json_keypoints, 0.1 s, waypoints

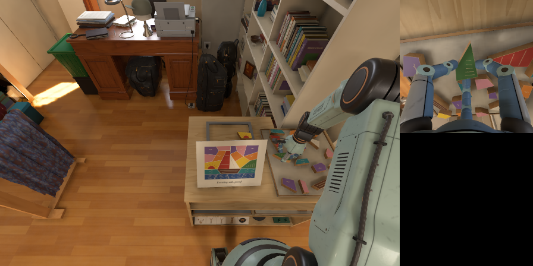R 455 -217 59, 0 1 -100, 79 -61 0, 37, tips 0 -27 146, 23 13 146, -22 13 146. Base. Camera 43 209 798, 60 -1 -80, -1 -100 0
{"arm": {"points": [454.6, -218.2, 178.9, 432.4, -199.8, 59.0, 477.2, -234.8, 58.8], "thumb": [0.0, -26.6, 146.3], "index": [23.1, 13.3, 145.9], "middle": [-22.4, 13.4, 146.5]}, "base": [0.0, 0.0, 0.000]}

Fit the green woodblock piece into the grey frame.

{"arm": {"points": [531.4, -92.0, 197.5, 510.2, -91.0, 77.5, 552.5, -92.3, 77.4], "thumb": [0.0, -19.8, 143.4], "index": [15.7, 9.1, 142.9], "middle": [-13.6, 7.8, 142.7]}, "base": [0.0, 0.1, 0.000]}
